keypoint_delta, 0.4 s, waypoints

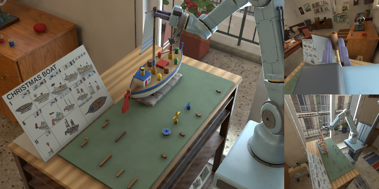R 58 637 1248, -96 -18 22, 22 0 98, 15. Base. Camera 1054, 0 65 76, 100 0 0

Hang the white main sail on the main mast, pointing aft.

R500509499501502509499503495 B500501500
